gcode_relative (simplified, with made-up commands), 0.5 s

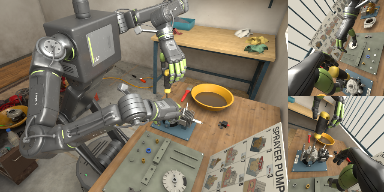R 477 -140 1013, -3 33 -95, 49 83 27, 46, tips 15 16 124, 23 77 125, 6 77 125, -10 40 66, -21 39 59. L 422 -2 1101, -1 1 -100, -79 61 1, 46, tips 15 -16 124, 21 -78 126, 4 -78 126, -13 -78 121, -27 -80 110. Base. Camera 651 -596 1476, -40 70 -60, 87 48 -2

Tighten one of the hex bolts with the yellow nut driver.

T1 G91 G1 X0.2 Y-0.7 Z-0.2
T2 G91 G1 X1.6 Y0.2 Z0.4 A0.1 B-0.3 C53.7 S46.2
